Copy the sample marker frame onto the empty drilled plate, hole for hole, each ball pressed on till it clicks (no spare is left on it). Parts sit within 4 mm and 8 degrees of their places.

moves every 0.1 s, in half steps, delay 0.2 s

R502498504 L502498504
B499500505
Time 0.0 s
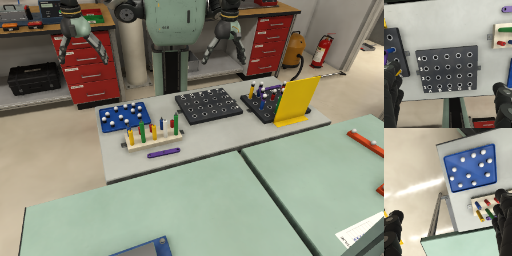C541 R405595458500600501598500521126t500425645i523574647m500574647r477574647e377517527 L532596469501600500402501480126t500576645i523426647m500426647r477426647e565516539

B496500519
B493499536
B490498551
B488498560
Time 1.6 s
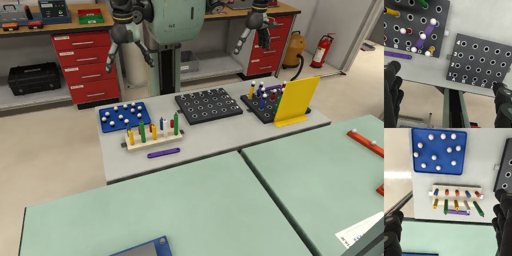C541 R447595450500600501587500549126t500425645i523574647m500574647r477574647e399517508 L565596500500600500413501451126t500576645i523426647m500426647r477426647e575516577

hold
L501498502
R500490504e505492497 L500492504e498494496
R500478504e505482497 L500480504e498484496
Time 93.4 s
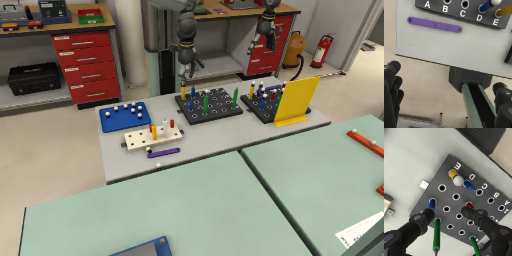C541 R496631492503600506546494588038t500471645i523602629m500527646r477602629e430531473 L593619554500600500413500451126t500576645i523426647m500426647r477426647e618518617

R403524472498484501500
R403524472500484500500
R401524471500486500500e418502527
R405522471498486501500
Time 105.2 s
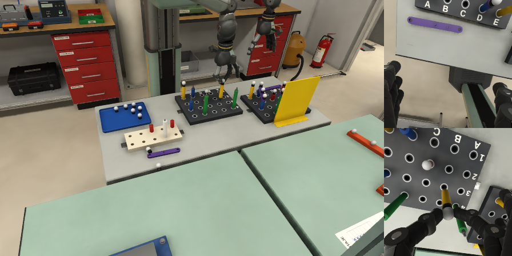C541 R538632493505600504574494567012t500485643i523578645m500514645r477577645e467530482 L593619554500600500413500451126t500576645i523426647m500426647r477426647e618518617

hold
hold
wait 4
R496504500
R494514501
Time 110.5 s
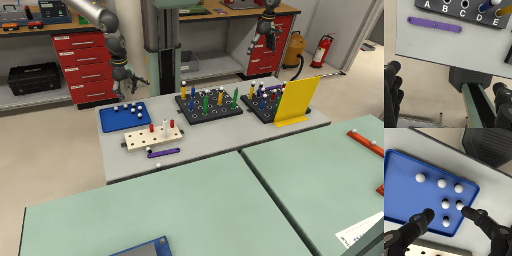C541 R430646479505600506564493576038t500471644i523602629m500527647r477603629e368537500 L593619554500600500413500451126t500576645i523426647m500426647r477426647e618518616

R470534496
R488524499498498501500
R496512502498498501500
hold
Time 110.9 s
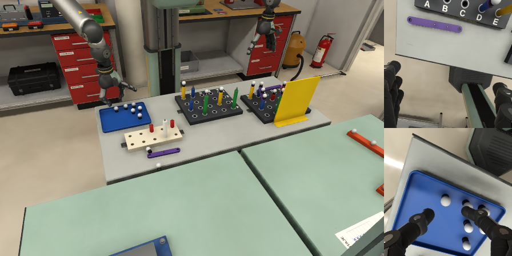C541 R418654477504600506562492578038t500471644i523602629m500527647r477603629e363539505 L593619554500600500413500451126t500576645i523426647m500426647r477426647e618518616

hold
hold
hold
hold
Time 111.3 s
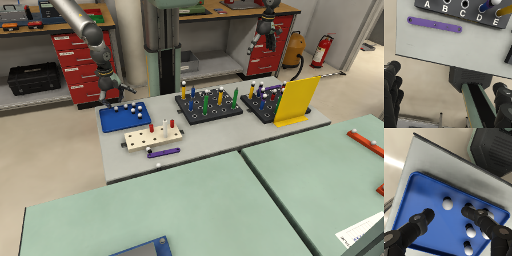C541 R417656477504600506561493579038t500471644i523602629m500527647r477603629e363540504 L593619554500600500413500451126t500576645i523426647m500426647r477426647e618518616

R503500501
R503500503
hold
hold
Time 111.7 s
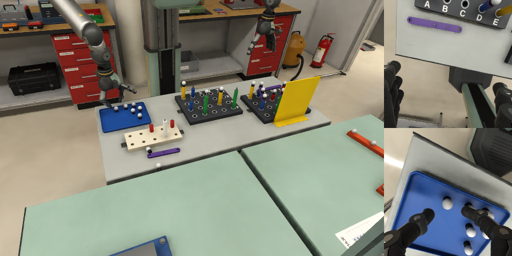C541 R417656477504600506562493579038t500471644i523602629m500527647r477603629e364540504 L593619554500600500413500451126t500576645i523426647m500426647r477426647e618518616

hold
R499520503t500503501m500496500
R499540503t500506501m500493500
R500532504t500509501m500490500
R501512502t500511500m500489500e504510498
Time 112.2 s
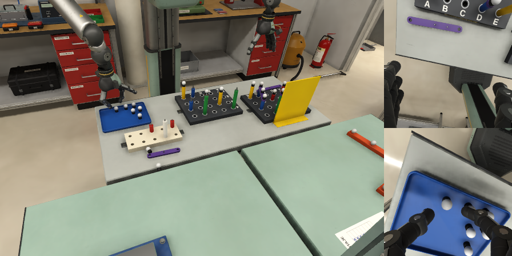C541 R418658478504600506562493578037t500472645i523602629m500526647r477603629e364540503 L593619554500600500413500451126t500576645i523426647m500426647r477426647e618518616

R501502502t500506500m500494500
Rt500506500m500495500
Rt500506498m500492497r500499501
Rt500515493i500495504m500477489r500495505
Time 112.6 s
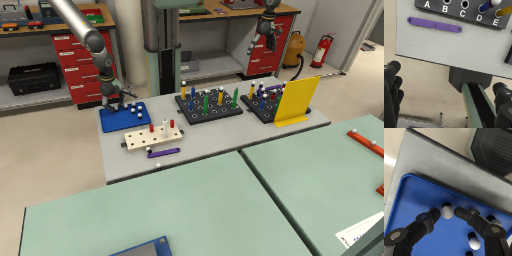C541 R418663478504600506562493578017t500481645i523602629m500516647r477603629e366542502 L593619554500600500413500451126t500576645i523426647m500426647r477426647e618517616

Rt500523488i500494505m500466479r500494505
R501496502t500520490i500494505m500469483r500494505
R501484502t500520491i500494505m500469483r500494505
R506470499t500521490i500494505m500467481r500494505
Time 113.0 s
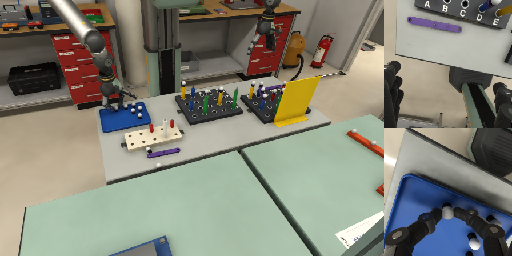C541 R418663478504600506562493579013t500484644i523598633m500514646r477598633e366542502 L593619554500600500413500451126t500576645i523426647m500426647r477426647e618517616

R523458492500502500500t500522489i500493505m500466480r500493505
R545452483500504500500i500493504
R571454472500504500500i500494504
R585462465500506500500i500493504r500496503
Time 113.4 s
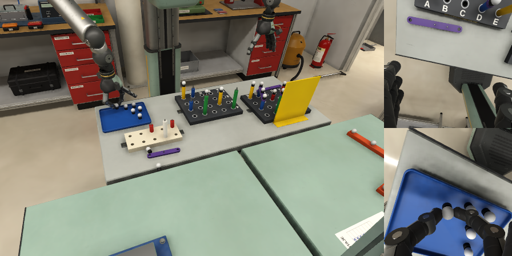C541 R420657477504600506562493578012t500484644i523592637m500514646r477593638e365541503 L593619554500600500413500451126t500576645i523426647m500426647r477426647e618517616

R592470462500506500500i500493504r500495503
R596476460502506499500i500496502r500496502e578496440
R594480461502506499500i500497502r500499500e582496444
R594482461500506500500i500497501r500499500e589496445
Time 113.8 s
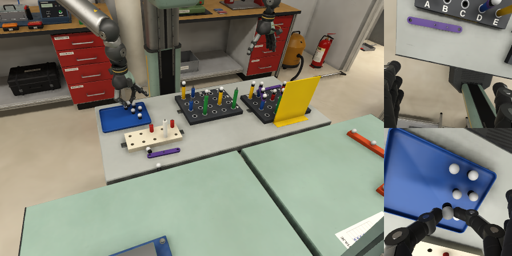C541 R437649469504600505565493576012t500484644i523584642m500514646r477588641e376540492 L593619554500600500413500451126t500576645i523426647m500426647r477426647e618517616

R593486463500506500500r500497502
R594482461500506500500i500499500r500495502
R594484461499506498500i500498501r500496502e594492465
R589490463499506498500e598492468
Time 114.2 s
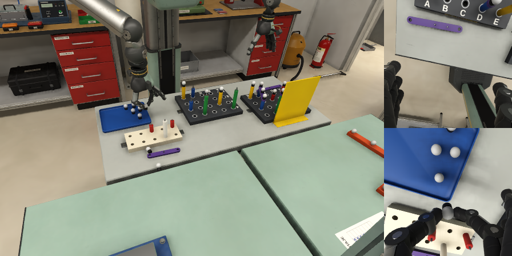C541 R458645460504600506569493572012t500484644i523580644m500514646r477584642e394540481 L593620554500600500413500451126t500576645i523426647m500426647r477426647e618519617

R579492466498506501500r500497501e587502479
R564498472498506501500e575510485
R543502482499506498500e549504493
R524504491499504498500e531506496
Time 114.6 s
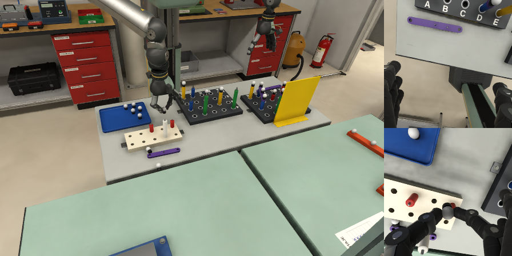C541 R477643451504600505572493569012t500484644i523578645m500514646r477580644e414539475 L593620554500600500413500451126t500576645i523426647m500426647r477426647e618517616

hold
hold
R498498501
hold
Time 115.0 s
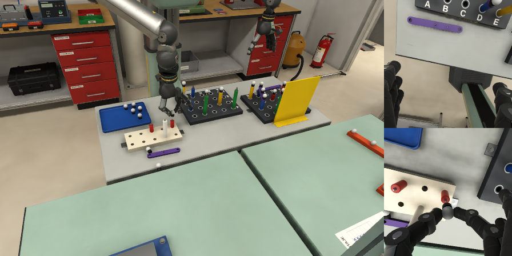C541 R484644448505600505574493567012t500484644i523578645m500514646r477578645e420540474 L593619554500600500413500451126t500576645i523426647m500426647r477426647e618518617

R499502503
R496510502
R496520502
R496520502
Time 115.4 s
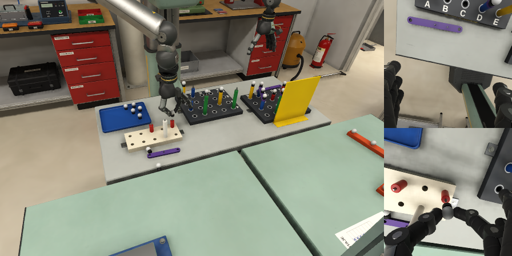C541 R484644448505600505574493567012t500484644i523578645m500514646r477578645e421540474 L593619554500600500413500451126t500576645i523426647m500426647r477426647e618518617

R498516501
R498514501
R499514503
R499508503
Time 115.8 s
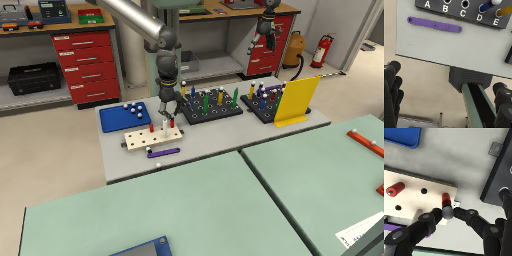C541 R484648448505600505574493567012t500484644i523578645m500514646r477578645e421542474 L593619554500600500413500451126t500576645i523426647m500426647r477426647e618518617

hold
hold
Rm500465479
hold
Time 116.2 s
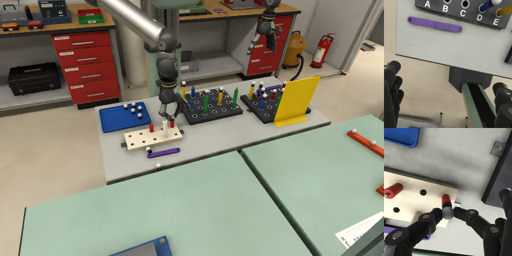C541 R484650448505600505574493567012t500484644i523578645m500514646r477578645e422543474 L593619554500600500413500451126t500576645i523426647m500426647r477426647e618518617

R498510501
R498520501
R497526503
R497530503t500525487m500462477
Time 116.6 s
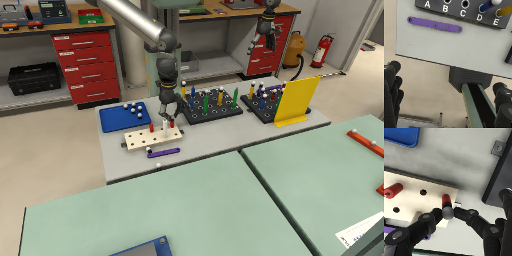C541 R484650448505600505574493567012t500484644i523578645m500514646r477578645e422543474 L593619554500600500413500451126t500576645i523426647m500426647r477426647e618518617

R497530503t500527485m500458473
R497526503t500530483m500455469
R495512504t500531482m500452465
R495498504t500532481m500451464
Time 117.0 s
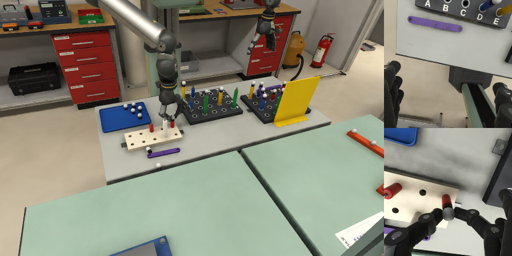C541 R484651448505600504574493567011t500485643i523578645m500514645r477578645e423544474 L593619554500600500413500451126t500576645i523426647m500426647r477426647e618518616

R497488503m500451463
R497476503
R497458503m500452464
R497452503
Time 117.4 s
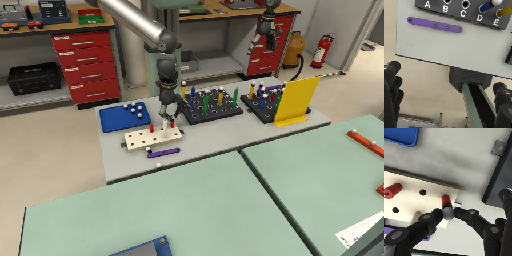C541 R484650448505600505574493567011t500485643i523578645m500514645r477578645e422544474 L593620554500600500413500451126t500576645i523426647m500426647r477426647e618518616

R497470503t500531482m500453465
R499490503
hold
hold
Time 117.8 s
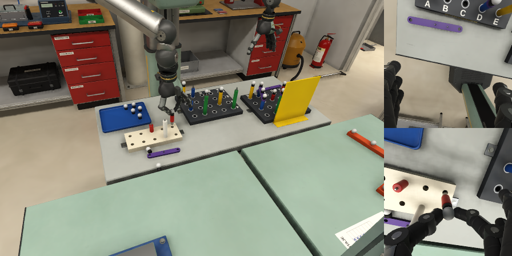C541 R484642448505600505574493567012t500485643i523578645m500514645r477578645e420540474 L593619554500600500413500451126t500576645i523426647m500426647r477426647e618518617

hold
hold
R495498503
hold
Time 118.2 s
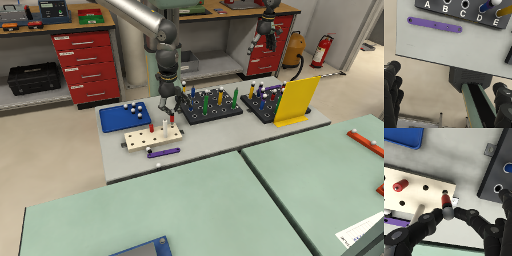C541 R484643448505600505574493567012t500485643i523578645m500514645r477578645e420540474 L593619554500600500413500451126t500576645i523426647m500426647r477426647e618518617

hold
hold
R500486504
R502470510e505480496
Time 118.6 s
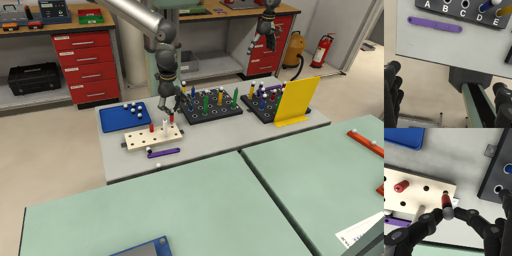C541 R483642448505600505574493567012t500485643i523578645m500514645r477578645e419540474 L593619554500600500413500451126t500576645i523426647m500426647r477426647e618518617

R515456522
R527448538
R543454559
R558462577
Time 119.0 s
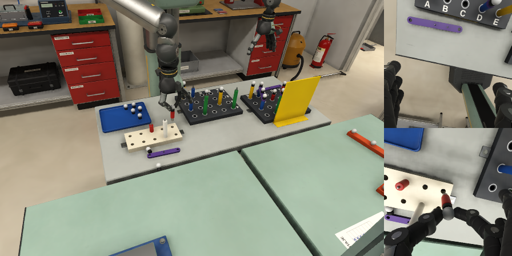C541 R485637450505600505574493567012t500485643i523578645m500514645r477578645e419536474 L593619554500600500413500451126t500576645i523426647m500426647r477426647e618518617

R566474586e548488495
R566484586e561482498
R565492589e566486500
R563496588502500499500e564496501
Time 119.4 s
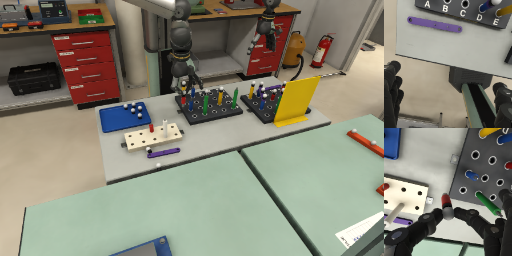C541 R497629465505600504574494567012t500485643i523578645m500514645r477578645e425533473 L593619554500600500413500451126t500576645i523426647m500426647r477426647e618518617

R565496587e571500505
R565496589
R566498591
R566496591e586494520
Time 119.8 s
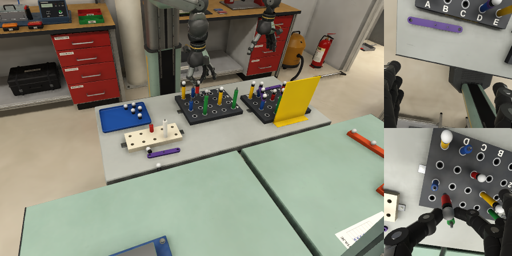C541 R511628483505600504574494567012t500485643i523578645m500514645r477578645e439531474 L593619554500600500413500451126t500576645i523426647m500426647r477426647e618517616

R565502587e590486527
R565508587e589500531
R558524583e581524533
R555536576e578532535
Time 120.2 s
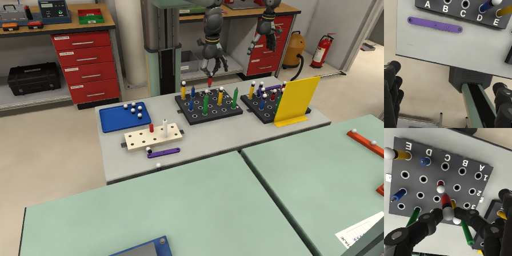C541 R527628502505600504574494567012t500485643i523578645m500514645r477578645e458530478 L593619554500600500413500451126t500576645i523426647m500426647r477426647e618518616

R539550557e563540532
R526552537501502497500e540538524
R508548518
R501530506
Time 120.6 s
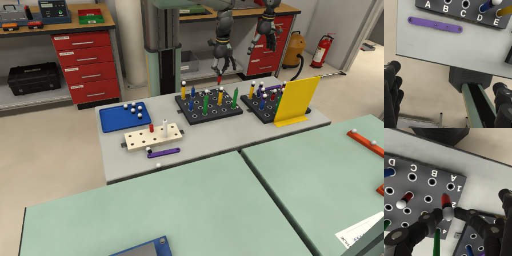C541 R539636518504600504574494567012t500485643i523578645m500514645r477578645e475536485 L593619554500600500413500451126t500576645i523426647m500426647r477426647e618517616

R498512501
hold
hold
hold
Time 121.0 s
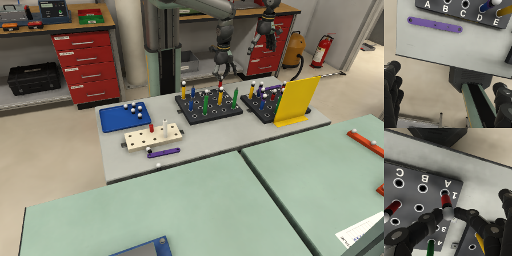C541 R541643520505600504575493566012t500485643i523578645m500514645r477578645e477541487 L593619554500600500413500451126t500576645i523426647m500426647r477426647e618518616

hold
R496498500
R495498498
hold
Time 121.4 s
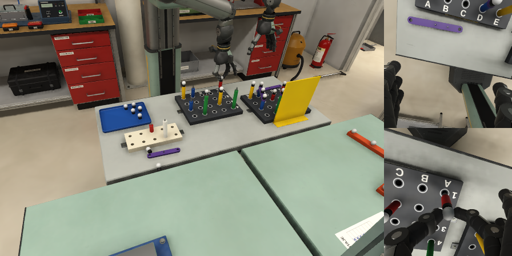C541 R541643520505600504575493566012t500485643i523578645m500514645r477578645e477541487 L593619554500600500413500451126t500576645i523426647m500426647r477426647e618518616

hold
hold
R498506501
R498514501502500499500
R498520501
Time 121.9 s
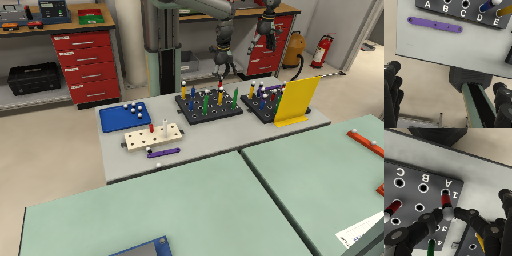C541 R541643520505600504575493566012t500485643i523578645m500514645r477578645e477541487 L593619554500600500413500451126t500576645i523426647m500426647r477426647e618518616

R496522502
R496524502
R498524501
R498514501
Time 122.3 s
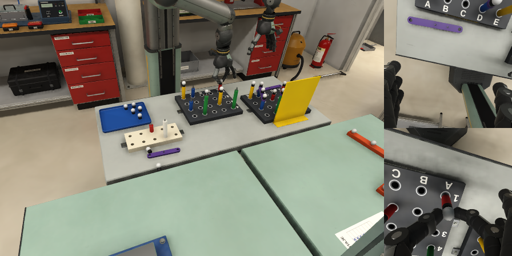C541 R541648520505600505574492566012t500485643i523578645m500514645r477578645e477544487 L593619554500600500413500451126t500576645i523426647m500426647r477426647e618518616

R496504502
hold
hold
Rt500524487m500462477
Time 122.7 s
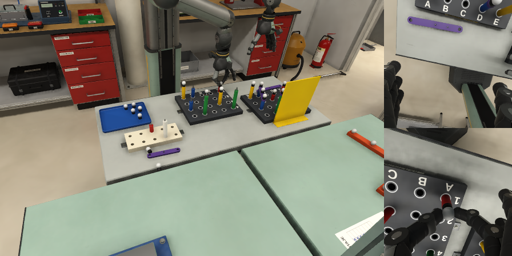C541 R541651520506600505574492566012t500485643i523578645m500514645r477578645e477546488 L593619554500600500413500451126t500576645i523426647m500426647r477426647e618518616

R498498501t500509497m500485495
Rt500499500m500499500
Rm500500499
Rm500500499
Rt500500499m500500499
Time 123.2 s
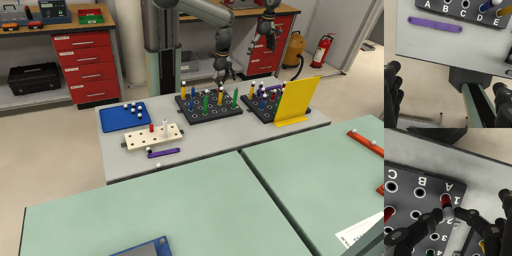C541 R541651520506600505574492566015t500483643i523578645m500516646r477578645e477546488 L593619554500600500413500451126t500576645i523426647m500426647r477426647e618518616

Rt500498500m500502500
Rt500492500i500508496m500507500r500508496
R496496502t500487501i500514492m500511500r500516491
R496490502t500489502i500519488m500509501r500517490
R497480499t500494501i500516489m500505501r500516490
R497468499t500498501i500512491r500510492
